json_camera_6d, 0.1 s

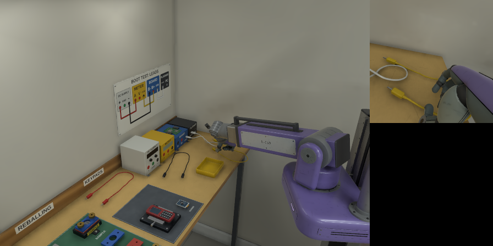R 206 149 1643, -18 76 63, 83 -22 51, 10, tips 17 27 104, 18 68 105, 6 36 86, -9 32 78, -18 32 70. Base. Camera 845, 0 -91 -41
{"arm": {"position": [0.206, 0.149, 1.643], "rotation": [-0.525, -0.610, 0.594, 0.833, -0.224, 0.505], "gripper": 0.010, "thumb": [0.017, 0.027, 0.104], "index": [0.018, 0.068, 0.105], "middle": [0.006, 0.036, 0.086], "ring": [-0.009, 0.032, 0.078], "little": [-0.018, 0.032, 0.070]}, "base": [0.000, 0.000, 0.000]}

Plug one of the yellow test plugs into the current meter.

{"arm": {"position": [0.186, 0.125, 1.663], "rotation": [-0.538, -0.673, 0.507, 0.808, -0.240, 0.538], "gripper": 0.009, "thumb": [0.017, 0.028, 0.104], "index": [0.018, 0.067, 0.105], "middle": [0.006, 0.036, 0.086], "ring": [-0.009, 0.031, 0.077], "little": [-0.018, 0.032, 0.070]}, "base": [0.000, 0.000, 0.000]}
